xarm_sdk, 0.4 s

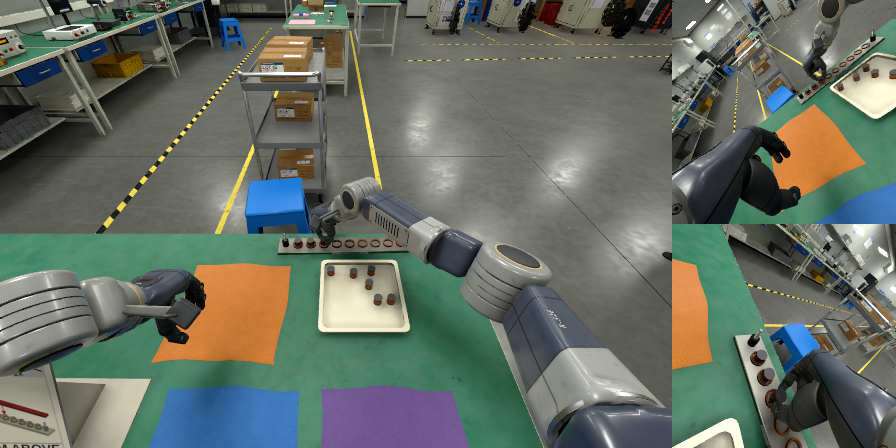R 677 34 33, 0 1 -100, 77 64 0, 7, tips 15 31 124, 15 61 126, 7 45 62, -10 42 56, -22 42 51. L 357 241 173, 0 0 -100, -100 0 0, 42, tips 15 -18 125, 23 -75 125, 6 -75 125, -10 -40 66, -21 -39 60. Base. Head 0 43. Camera 117 1 611, 73 0 -68, 0 -100 0
right.set_servo_cartesian([677.4, 34.1, 33.2, 179.9, -0.3, 129.7])
right.set_gripper_position(63)
right.move_thumb(15.0, 30.7, 124.4)
right.move_index(15.5, 60.6, 125.6)
right.move_middle(6.8, 45.1, 62.4)
right.move_ring(-10.0, 42.2, 56.1)
right.move_little(-21.7, 41.6, 50.8)
left.set_servo_cartesian([357.1, 241.5, 172.6, -179.9, -0.1, -89.7])
left.set_gripper_position(369)
left.move_thumb(15.4, -18.3, 124.6)
left.move_index(23.5, -75.0, 125.4)
left.move_middle(6.3, -75.1, 125.3)
left.move_ring(-9.8, -40.0, 65.9)
left.move_little(-21.4, -38.8, 59.8)
base.move(0.0, 0.0, 0.0)
head.move(0.0, 42.9)

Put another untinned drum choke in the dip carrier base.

right.set_servo_cartesian([677.2, 34.0, 28.0, 179.9, -0.3, 129.8])
right.set_gripper_position(0)
right.move_thumb(15.9, 40.6, 121.5)
right.move_index(17.4, 51.9, 123.6)
right.move_middle(6.8, 45.2, 62.4)
right.move_ring(-10.5, 41.7, 56.6)
right.move_little(-21.3, 41.5, 50.8)
left.set_servo_cartesian([357.2, 241.6, 172.5, -179.8, 0.0, -89.7])
left.set_gripper_position(368)
left.move_thumb(15.3, -18.4, 124.6)
left.move_index(23.5, -74.9, 125.4)
left.move_middle(6.3, -74.7, 125.3)
left.move_ring(-9.9, -39.9, 65.8)
left.move_little(-21.2, -38.8, 59.8)
head.move(0.1, 43.0)
